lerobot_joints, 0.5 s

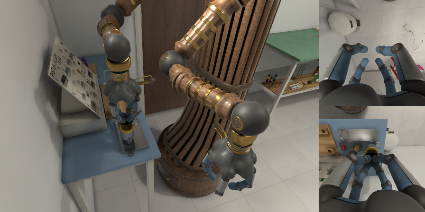R joints 3 57 -79 85 56 -96 43, 593 177 990, 0 0 -100, 83 55 0, 10, tips 0 -15 178, 14 0 178, 0 15 178, -15 0 178. L joints -27 42 99 115 -43 -104 -56, 416 546 924, -2 -2 -100, -86 -50 2, 40, tips 0 30 179, 30 0 179, 0 -30 179, -30 0 179. Torso joints 510. Base. Camera 775 732 1514, -40 -66 -63, -86 51 2
{"right_j1.pos": 2.9, "right_j2.pos": 57.1, "right_j3.pos": -79.0, "right_j4.pos": 85.1, "right_j5.pos": 55.9, "right_j6.pos": -96.4, "right_j7.pos": 43.4, "right_grip.pos": 5, "right_thumb_x.pos": 0.0, "right_thumb_y.pos": -15.0, "right_thumb_z.pos": 177.7, "right_index_x.pos": 14.5, "right_index_y.pos": -0.2, "right_index_z.pos": 178.0, "right_middle_x.pos": 0.0, "right_middle_y.pos": 14.8, "right_middle_z.pos": 177.7, "right_ring_x.pos": -14.9, "right_ring_y.pos": -0.1, "right_ring_z.pos": 177.8, "left_j1.pos": -27.4, "left_j2.pos": 41.5, "left_j3.pos": 99.1, "left_j4.pos": 114.8, "left_j5.pos": -42.7, "left_j6.pos": -103.6, "left_j7.pos": -55.7, "left_grip.pos": 20, "left_thumb_x.pos": 0.0, "left_thumb_y.pos": 29.7, "left_thumb_z.pos": 178.9, "left_index_x.pos": 29.6, "left_index_y.pos": 0.1, "left_index_z.pos": 178.5, "left_middle_x.pos": 0.0, "left_middle_y.pos": -29.6, "left_middle_z.pos": 178.5, "left_ring_x.pos": -29.7, "left_ring_y.pos": 0.1, "left_ring_z.pos": 178.5, "t1.pos": 510.2, "forward.pos": 0.0, "left.pos": 0.0, "turn_left.pos": 0.0}

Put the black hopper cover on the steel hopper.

{"right_j1.pos": 3.0, "right_j2.pos": 56.2, "right_j3.pos": -79.4, "right_j4.pos": 84.2, "right_j5.pos": 55.0, "right_j6.pos": -95.4, "right_j7.pos": 42.8, "right_grip.pos": 0, "right_thumb_x.pos": 0.0, "right_thumb_y.pos": 3.1, "right_thumb_z.pos": 166.3, "right_index_x.pos": -12.5, "right_index_y.pos": 0.7, "right_index_z.pos": 160.1, "right_middle_x.pos": -0.8, "right_middle_y.pos": -11.1, "right_middle_z.pos": 160.7, "right_ring_x.pos": 11.1, "right_ring_y.pos": -1.9, "right_ring_z.pos": 160.8, "left_j1.pos": -27.4, "left_j2.pos": 41.5, "left_j3.pos": 99.1, "left_j4.pos": 114.8, "left_j5.pos": -42.7, "left_j6.pos": -103.6, "left_j7.pos": -55.7, "left_grip.pos": 21, "left_thumb_x.pos": 0.0, "left_thumb_y.pos": 30.0, "left_thumb_z.pos": 179.0, "left_index_x.pos": 30.0, "left_index_y.pos": 0.0, "left_index_z.pos": 178.7, "left_middle_x.pos": 0.0, "left_middle_y.pos": -29.9, "left_middle_z.pos": 178.7, "left_ring_x.pos": -30.0, "left_ring_y.pos": 0.0, "left_ring_z.pos": 178.7, "t1.pos": 510.2, "forward.pos": -0.1, "left.pos": 0.1, "turn_left.pos": 0.0}
